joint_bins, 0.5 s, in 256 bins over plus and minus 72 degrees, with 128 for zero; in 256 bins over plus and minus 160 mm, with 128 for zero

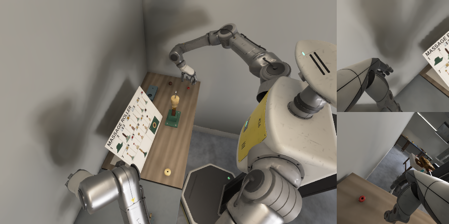R joints 66 68 -95 65 -73 95 2, 511 -487 141, 0 1 -100, -100 -7 0, 62, tips 12 12 134, 25 89 135, 7 90 135, -11 44 71. L joints 23 54 -2 126 48 -98 36, 582 397 340, 0 0 -100, -100 0 0, 104, tips 9 10 133, 25 -112 135, 7 -113 135, -11 -113 131. Torso joints 836. Base. Camera 302 432 982, 21 -56 -80, -91 -40 4

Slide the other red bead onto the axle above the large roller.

123 123 120 119 109 113 93 151 128 128 128 128 128 128 128 128 128 128 128 128 127 128 128 128 127 129 128 255 128 128 128 128 128 128 128 128 128 128 128 128 131 128 128 128
